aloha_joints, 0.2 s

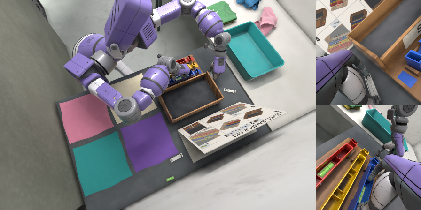R joints 147 11 -92 109 78 -60 43, 445 157 59, 8 -5 -100, 47 88 -1, 39, tips 15 10 125, 15 84 125, 7 44 64, -10 43 57. L joints -23 114 59 89 121 -52 -34, 591 317 17, 1 0 -100, -71 71 -1, 34, tips 15 -15 124, 15 -83 125, 6 -44 67, -10 -42 59. Torso joints 211. Base. Camera 599 -318 933, -16 27 -95, 80 60 4
[-0.406, 1.987, 1.023, 1.547, 2.107, -0.903, -0.590, 0.35, 0.015, -0.015, 0.124, 0.015, -0.083, 0.125, 0.006, -0.044, 0.067, -0.010, -0.042, 0.059, 2.559, 0.185, -1.611, 1.909, 1.365, -1.043, 0.752, 0.40, 0.015, 0.010, 0.125, 0.015, 0.084, 0.125, 0.007, 0.044, 0.064, -0.010, 0.043, 0.057, 0.211, 0.000, 0.000, 0.000]

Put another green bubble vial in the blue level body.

[-0.409, 1.974, 1.023, 1.539, 2.113, -0.911, -0.611, 0.39, 0.015, -0.011, 0.124, 0.015, -0.083, 0.125, 0.006, -0.043, 0.075, -0.010, -0.040, 0.066, 2.605, 0.216, -1.545, 1.890, 1.463, -1.091, 0.686, 0.33, 0.015, 0.018, 0.125, 0.015, 0.076, 0.125, 0.007, 0.043, 0.074, -0.010, 0.041, 0.065, 0.211, 0.000, 0.000, 0.000]
